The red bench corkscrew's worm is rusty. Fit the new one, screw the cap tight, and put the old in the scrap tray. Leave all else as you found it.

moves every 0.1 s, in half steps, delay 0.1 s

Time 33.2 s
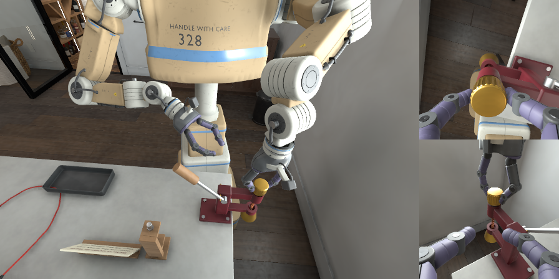C544 R508599348575543450444500417032t500475646i500524647e400585398 L538610323500600500409500458030t500523646i500476646e566519365

L505494504500390500500
L505494504500388500500e498508499
L505492504498388499500
L505492504498388499500e498500499
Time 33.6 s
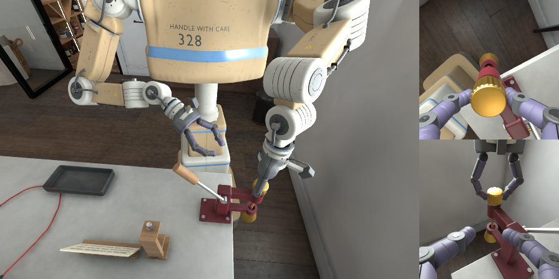C544 R508599348575543450444500417032t500475646i500524647e400585398 L538610323500600500465500406030t500524646i500476646e567522365

L505492504500388500500e495498497
L505492504500390500500e493494501
L505492504500388500500e495498497
L505492504500390500500e495502502
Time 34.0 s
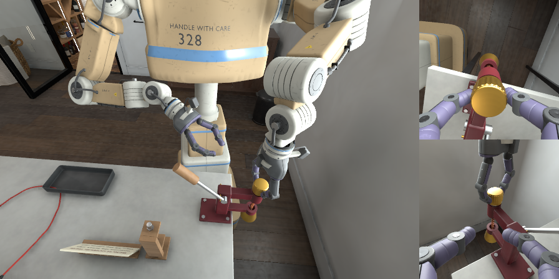C544 R508599348575543450444500417032t500475646i500524647e400585398 L538610323500600500542500409030t500523646i500476646e567521365

L504492506500390500500e496498500
L504492506500388500500e496496498
L504492506500386500500e496494498
L504492506500388500500e496498498
